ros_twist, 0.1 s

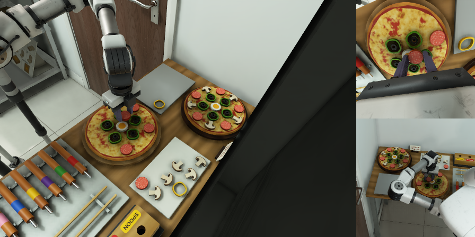R 618 -132 75, 0 0 -100, 74 67 0, 38. Base. Camera 669 -612 674, 17 59 -79, 98 -14 11

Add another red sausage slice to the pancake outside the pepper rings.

twist: {linear: {x: -0.188, y: 0.110, z: -0.014}, angular: {x: -0.01, y: -0.04, z: 0.14}}
gripper: {position: 0.037}
cmd_vel: {linear: {x: 0.000, y: 0.000}, angular: {z: 0.00}}
